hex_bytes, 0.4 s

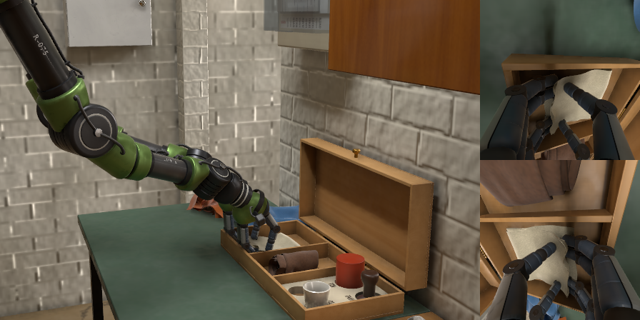R 54 555 1437, 27 95 14, -89 30 -34, 9, tips 0 -14 145, 12 12 146, -12 12 146. L 21 554 1525, 30 95 8, 89 -31 34, 9, tips 0 14 145, 12 -12 146, -12 -12 146. Base. Camera 586, 0 23 97, 100 0 0

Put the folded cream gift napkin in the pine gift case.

7F482F7E9734802805DBC80080E7FA80080C80A8008008008027D57F48DF80C7FAD988007F180F8007F28098007FA80C800800800
